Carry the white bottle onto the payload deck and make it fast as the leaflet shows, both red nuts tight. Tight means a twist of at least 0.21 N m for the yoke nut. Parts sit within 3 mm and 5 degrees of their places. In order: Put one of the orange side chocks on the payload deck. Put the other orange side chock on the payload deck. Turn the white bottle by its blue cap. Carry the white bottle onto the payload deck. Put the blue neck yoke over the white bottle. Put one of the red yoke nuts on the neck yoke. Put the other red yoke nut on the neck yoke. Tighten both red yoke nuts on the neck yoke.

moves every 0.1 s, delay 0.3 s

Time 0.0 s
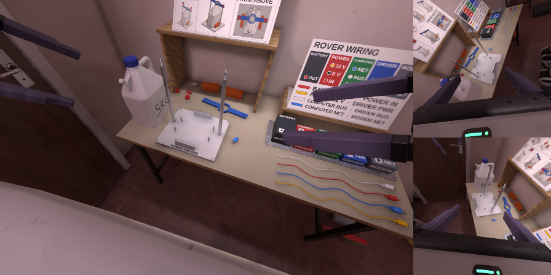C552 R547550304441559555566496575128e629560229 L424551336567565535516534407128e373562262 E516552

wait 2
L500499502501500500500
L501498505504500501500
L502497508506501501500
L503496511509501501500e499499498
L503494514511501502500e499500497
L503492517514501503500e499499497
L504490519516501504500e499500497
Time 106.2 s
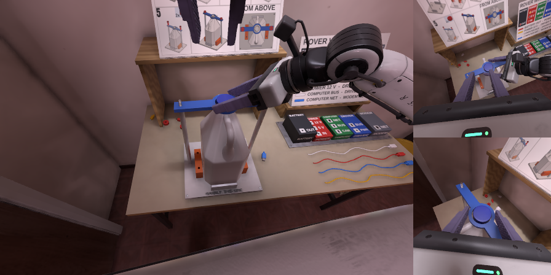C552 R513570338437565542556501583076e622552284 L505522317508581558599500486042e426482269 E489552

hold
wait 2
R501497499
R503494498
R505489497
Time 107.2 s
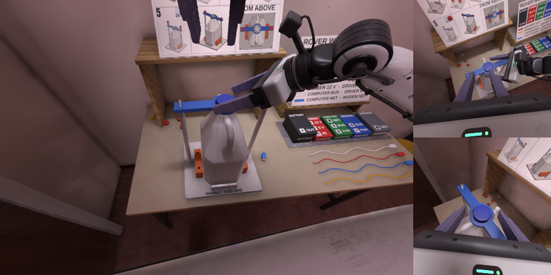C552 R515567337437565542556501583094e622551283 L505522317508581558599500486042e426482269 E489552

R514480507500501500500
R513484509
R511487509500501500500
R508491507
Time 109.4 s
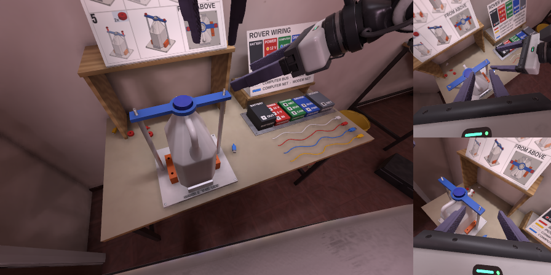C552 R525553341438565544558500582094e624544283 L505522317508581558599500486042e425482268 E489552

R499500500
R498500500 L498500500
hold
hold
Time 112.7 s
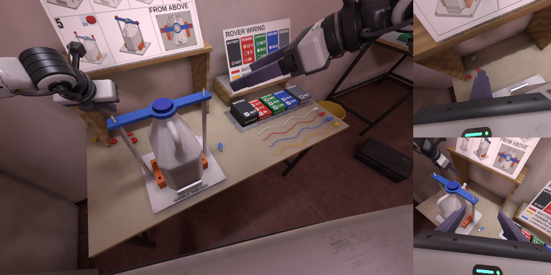C552 R525553341438565544558500582094e626545281 L419592355483581557598506521000e383524261 E489552

L476542505503493502500
L477542505503492502500e506521507
L478543504503490503500e509522509
L479543503504489503500e512525511
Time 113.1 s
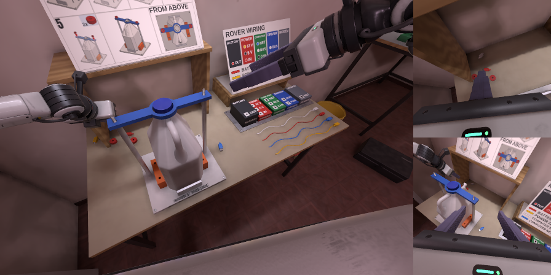C552 R525553341438565544558500582094e626545281 L406610358477579557596508528000e382533260 E489552

L483539503504490503500
L486533502503491503500
L491523501502493502500
L495514501501495501500
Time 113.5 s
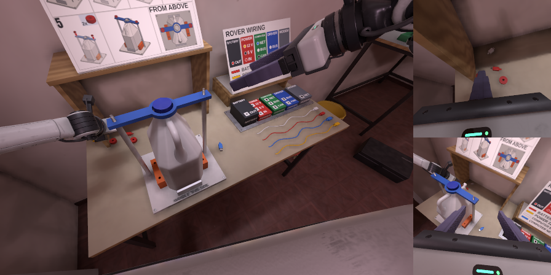C552 R525552341438565544558500582094e626544281 L397629359466575557590509542000e386543264 E489552

L498506500
L500502500
L500500500
hold
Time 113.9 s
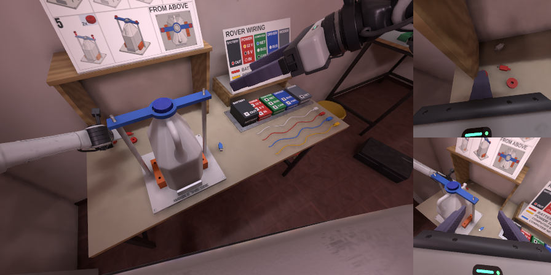C552 R525552341438565544558500582094e626545281 L392640360458572555585511552000e391551267 E489552

L500500501
L498501504
L496502508
L493504513
L492505516
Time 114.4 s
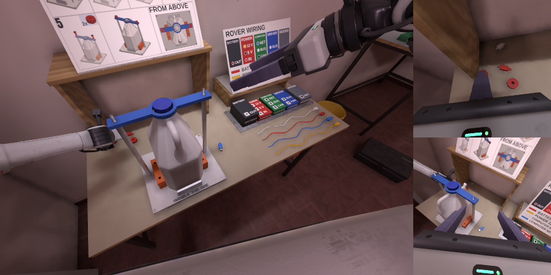C552 R525552341438565544558500582094e626545281 L392640360457572555585511552000e391551268 E489552

L492505518
L492505518
L493507515
L495509510
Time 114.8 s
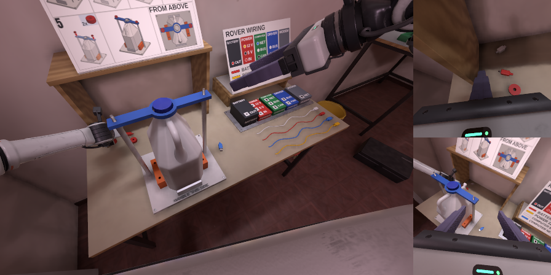C552 R525552341438565544558500582094e626545281 L389642365457572554585511552000e394553270 E489552

L497510505
L499510501
L502509498
L502505496
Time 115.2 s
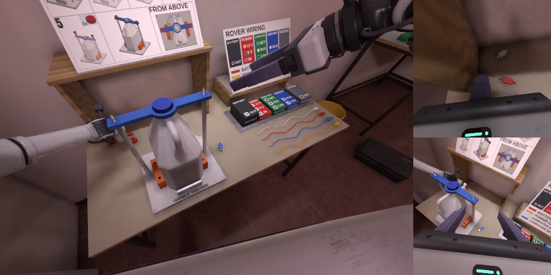C552 R525552341438565544558500582094e626544281 L386645372457572554585511552000e400556273 E489552

L504503492500499500500
L505501488e493495497
L507500486
L507499485
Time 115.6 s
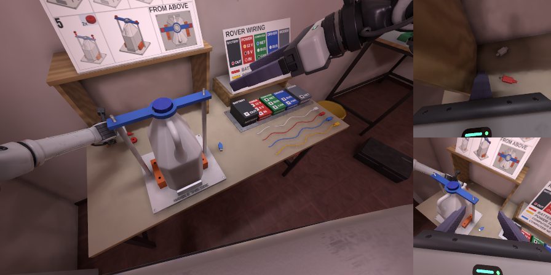C552 R525552341438565544558500582094e626545281 L386649371457572555585510552000e401559273 E489552

L507500484
L507500485
L507500485500500500500
L507499486
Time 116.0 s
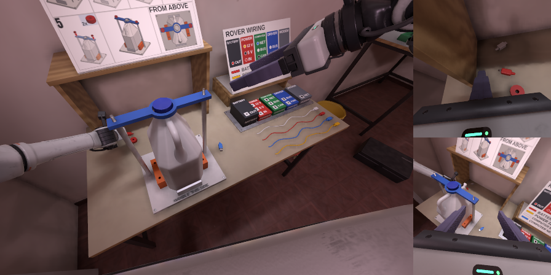C552 R525552341438565544558500582094e626545281 L389649366457572554584510553000e397557271 E489552

L505492490
L502486495
L501484499
L500487500
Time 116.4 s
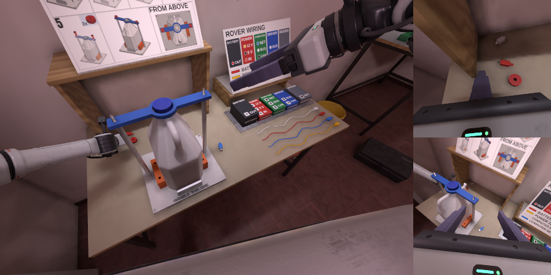C552 R525552341438565544558500582094e626545281 L392648359457572555584510553000e393556268 E489552

L500493500
hold
hold
L501498498500501499540
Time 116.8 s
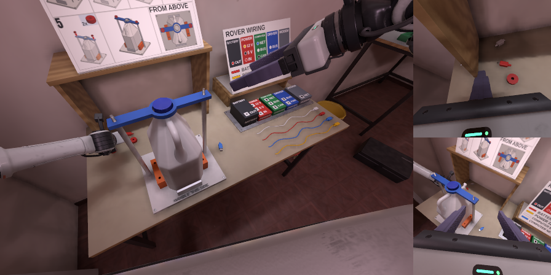C552 R525552341438565544558500582094e626545281 L393642358457572554584510553000e390552267 E489552

L502496494500502498540e493493495
L502493488500503496540e487490489
L504492482500504495540e482488483
L505490480500504494540e481489480
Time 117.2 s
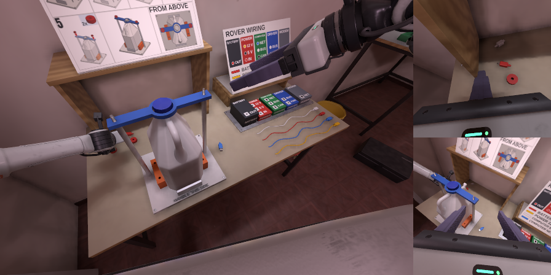C552 R525552341438565544558500582094e626544281 L393642357458572555585510552000e390552266 E489552

L505490481500504494540
L503492487499504496520
L502496492499502497500
L501499496
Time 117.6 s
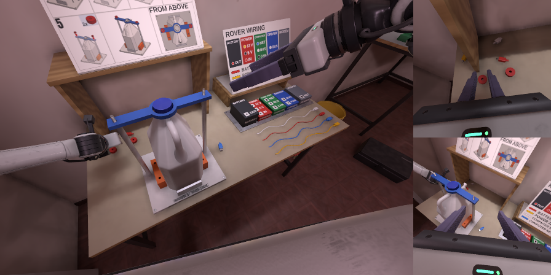C552 R525553341438565544558500582094e626545281 L395638350466575557588504548040e383547260 E489552

hold
hold
hold
hold
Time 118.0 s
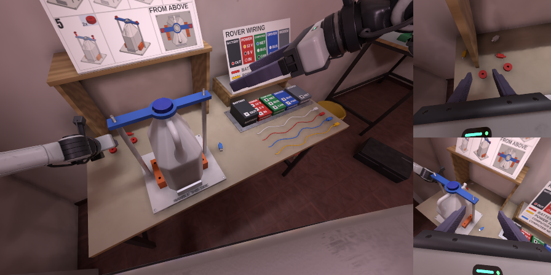C552 R525553341438565544558500582094e626545281 L396636346471577557589500545060e379545255 E489552

hold
L499500499
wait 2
L500500500500501500500
hold
L500502501
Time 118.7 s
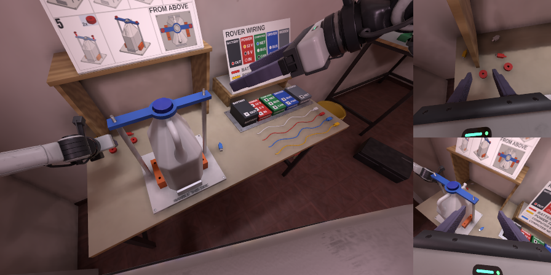C552 R525553341438565544558500582094e626545281 L396636346471577557589500545060e379545254 E489552

L499506503
L498512505
L497518508
L496520509
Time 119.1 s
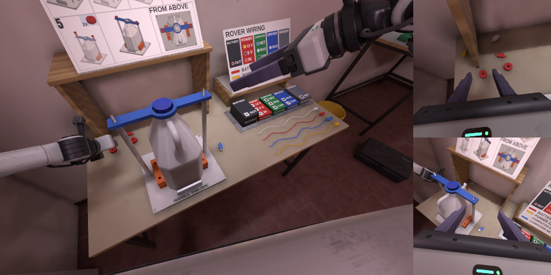C552 R525553341438565544558500582094e626545281 L396637346472577558590500544060e379545254 E489552

L496519509
L497516508501501501500
L497513507
L498510505500500500500e505503505
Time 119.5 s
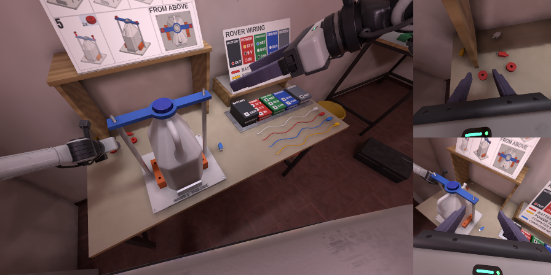C552 R525553341438565544558500582094e626545281 L394644350472577557590500544060e381549257 E489552

L499506504e504501505
L499503502e502501502
hold
L500500500
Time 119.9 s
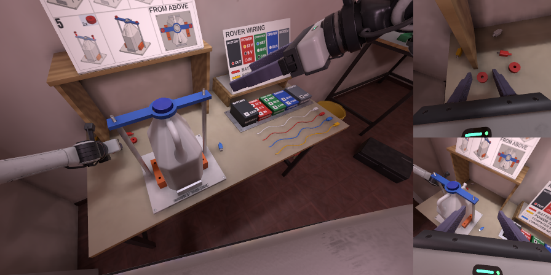C552 R525553341438565544558500582094e626544281 L393649353472576558590500544060e384553260 E489552

hold
L500500500500500500460
L500500500500500500460
L500500500500500500460
L500500500500500500460
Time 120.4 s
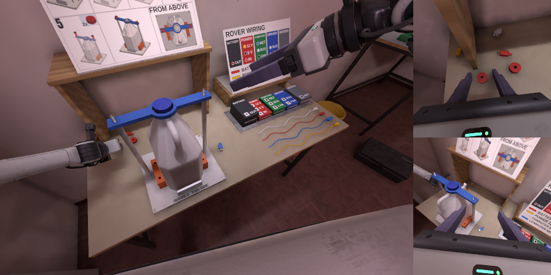C552 R525553341438565544558500582094e626545281 L393650353472576558590500544060e385553260 E489552

L500500500500500500469
hold
hold
hold
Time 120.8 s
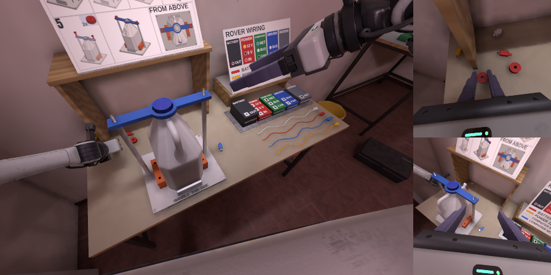C552 R525553341438565544558500582094e626545281 L393650353472576558590500544030e385553260 E489552

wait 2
L500497500
L501492500
L502485500500501500500
L505478502500502500500
L511471504500505500500e494482498
L516464505500507500500e493478497
L520461506500509500500e494476498
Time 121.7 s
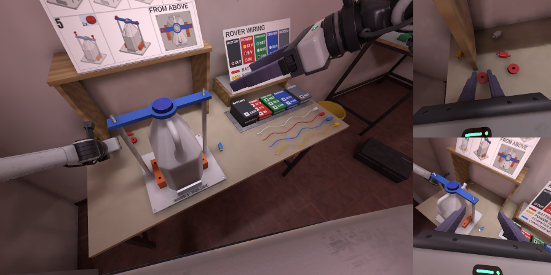C552 R525553341438565544558500582094e626545281 L393647353472576558590500543030e384551259 E489552

L524460508500510500500
L526459509500511500500
L526459508499511500500
L526460508499510500500
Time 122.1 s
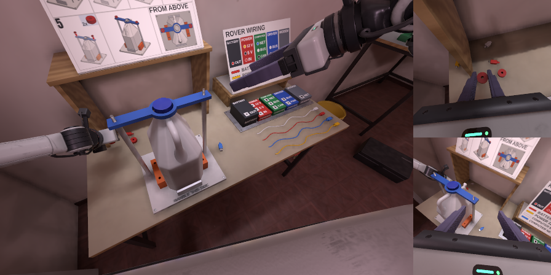C552 R525553341438565544558500582094e626545281 L400632355478576561594500534030e381542258 E489552

L527460509500509499500e503479504
L529460508500509499500e504477504
L529461507500509500500
L529462506500508500500
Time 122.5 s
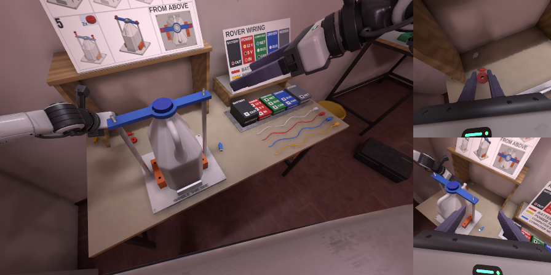C552 R525552341438565544558500582094e626545281 L411614358487576563598501519030e380534258 E489552

L530461506500507500500
L532463504500507500500
L533465503500506500500e511481509
L535467501500506500500e513481510
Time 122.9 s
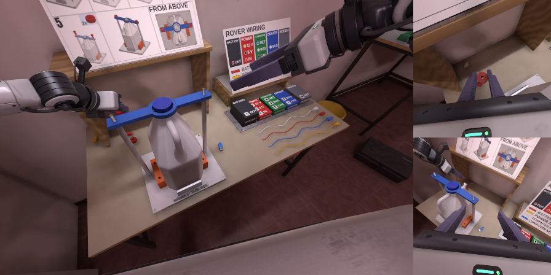C552 R525552341438565544558500582094e625544281 L424596362496576564600500506030e382525260 E489552

L537468500500506500500e514483510
L539471498500506500500e515484510
L540472496500507500500
L541474494500508499500
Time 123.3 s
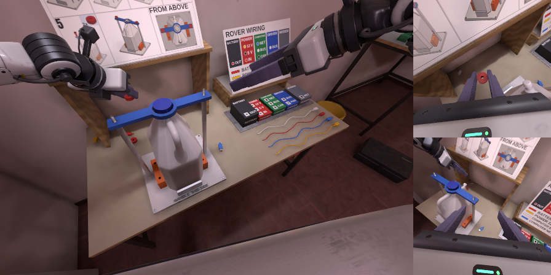C552 R525553341438565544558500582094e626545281 L438581363502576565600501496030e387517264 E489552

L542476493500508499500
L543478492500509500500
L545480490500510500500
L545482489500510500500
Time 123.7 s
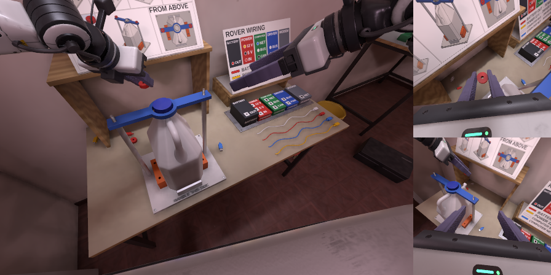C552 R525553341438565544558500582094e626545281 L456568361509576564599500486030e393511268 E489552

L545482488500511500500e519488508
L546483488500511499500
L545485487500511499500
L540488488500510500500
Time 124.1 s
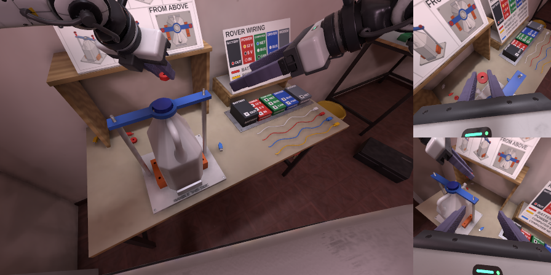C552 R525553341438565544558500582094e626545281 L475560357518576562596501472030e401506273 E489552

L533490490500508500500
L524493492500506500500
L514496495500504499500
L507498498
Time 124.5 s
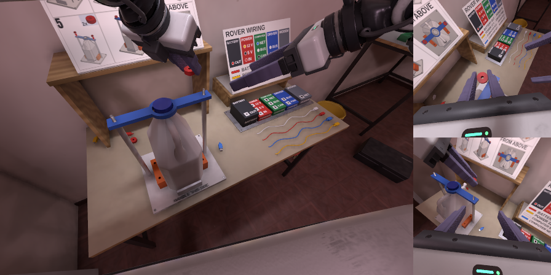C552 R525553341438565544558500582094e626545281 L494553351527576558590500457030e410503276 E489552

hold
hold
hold
L499505500
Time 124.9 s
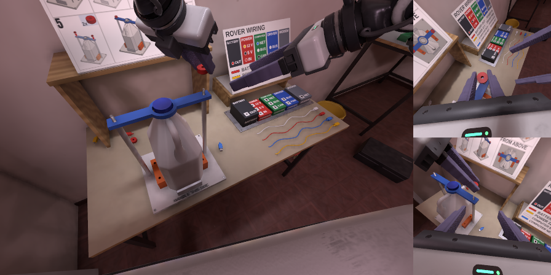C552 R525553341438565544558500582094e626545281 L501551349532576556587500451030e413502278 E489552

L499510500500500501500
L499516500
L500520500
L500521500
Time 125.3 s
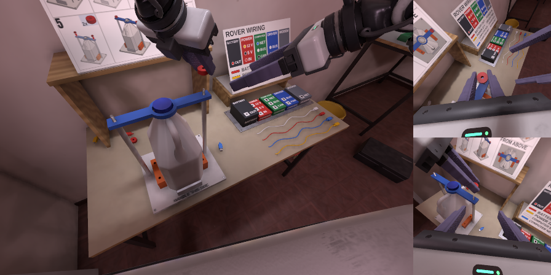C552 R525553341438565544558500582094e626545281 L501552349532576556587500451030e413502278 E489552

L500519500e500504502
L500515500
L500510499
L500509499
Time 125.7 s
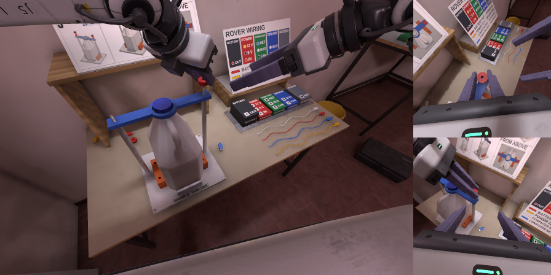C552 R525553341438565544558500582094e626545281 L502560349531577556587500451030e413505279 E489552

L499508500
L500506500
L500503500
hold
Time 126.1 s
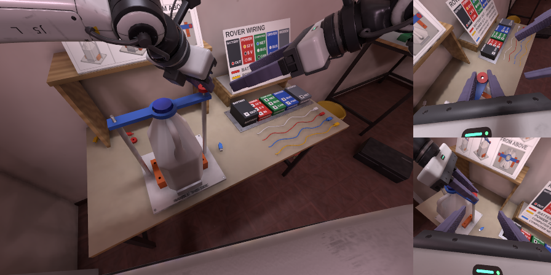C552 R525553341438565544558500582094e626545281 L501566349531577556587500451030e412507279 E489552

hold
L500502500500500500516
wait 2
L500501500
hold
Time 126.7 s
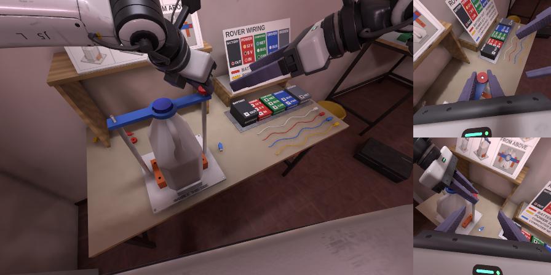C552 R525553341438565544558500582094e626545281 L501566349531576557587500451030e412508280 E489552

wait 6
L500499501
hold
hold
hold
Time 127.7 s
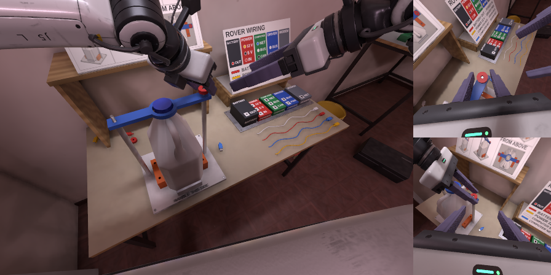C552 R525553341438565544558500582094e626545281 L501567349531576556587500451046e412508280 E489552

L500497498
L499493497
L496487495
L493483494500500500514
L487481494
